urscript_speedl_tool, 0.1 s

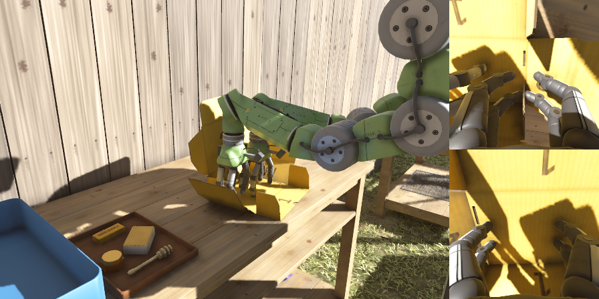R 104 463 1018, -1 100 0, -53 -1 -85, 103, tips 19 -59 147, 18 59 147, -18 61 147, -18 -60 146. L 24 432 898, 0 100 0, -53 0 -85, 29, tips 19 23 147, 18 -23 146, -18 -7 143, -18 7 143. Base. Camera 480, 0 32 95, 100 0 0

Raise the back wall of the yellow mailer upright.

speedl(in_tool([0.000, 0.000, 0.000, 0.00, 0.00, 0.00]), a=5) # right
rq_move(44) # right
set_thumb([0.000, 0.000, 0.000]) # right
set_index([0.000, 0.000, 0.000]) # right
set_middle([0.000, 0.000, 0.000]) # right
set_ring([0.000, 0.000, 0.000]) # right
speedl(in_tool([0.000, 0.000, 0.000, 0.00, 0.00, 0.00]), a=5) # left
rq_move(196) # left
set_thumb([0.000, 0.000, 0.000]) # left
set_index([0.000, 0.000, 0.000]) # left
set_middle([0.000, 0.000, 0.000]) # left
set_ring([0.000, 0.000, 0.000]) # left
set_base([0.000, 0.000, 0.00])
